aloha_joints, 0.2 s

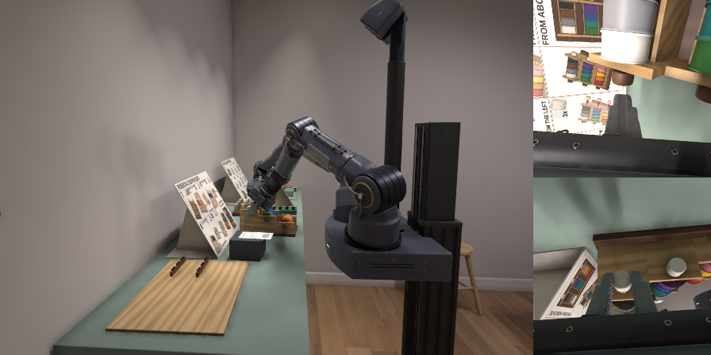R joints 40 58 -23 45 37 99 38, 467 -502 98, 6 70 -71, -100 9 0, 23. L joints -53 79 8 63 -72 51 8, 482 -291 96, 64 -5 -77, -77 6 -64, 0. Torso joints 540. Base. Camera 294 1159 444, 7 -99 -13, -100 -7 0
[-0.932, 1.387, 0.143, 1.107, -1.265, 0.890, 0.138, 0.00, 0.696, 1.012, -0.405, 0.783, 0.640, 1.720, 0.658, 0.21, 0.540, 0.000, 0.000, 0.000]

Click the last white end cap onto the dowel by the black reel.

[-0.932, 1.381, 0.142, 1.116, -1.266, 0.888, 0.142, 0.00, 0.690, 1.003, -0.405, 0.801, 0.638, 1.712, 0.654, 0.00, 0.540, 0.000, 0.000, 0.000]
